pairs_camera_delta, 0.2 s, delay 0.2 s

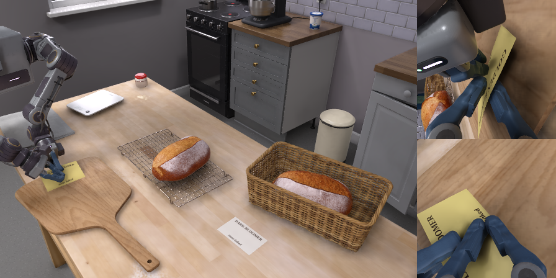R -490 126 1220, 72 52 46, 16 53 -83, 0. L -506 105 1253, 58 72 -38, -25 60 76, 1. Base. Camera 799, -1 -84 -54

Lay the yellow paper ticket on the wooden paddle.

R: position x=+0 y=+7 z=+4 | L: position x=+0 y=+0 z=+0 rotation rx=+0.0 ry=+0.0 rz=+0.0 grip=+15 | base forward=+0 left=+0 turn_left=+0.0
